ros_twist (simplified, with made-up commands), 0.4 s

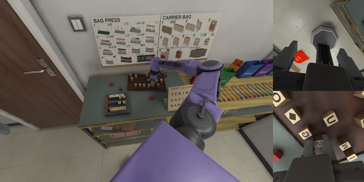R 419 -584 43, 0 0 -100, 38 -93 0, 21. L 427 176 406, 0 0 -100, 0 -100 0, 94. Head -46 51. Camera 103 -55 686, 44 -45 -78, -72 -69 0

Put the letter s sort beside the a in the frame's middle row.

right_twist: {linear: {x: 0.004, y: 0.036, z: 0.096}, angular: {x: 0.00, y: 0.00, z: 0.01}}
right_gripper: {position: 0.000}
left_twist: {linear: {x: 0.000, y: 0.000, z: 0.000}, angular: {x: 0.00, y: 0.00, z: 0.00}}
left_gripper: {position: 0.094}
head: {pan: 0.00, tilt: 0.00}
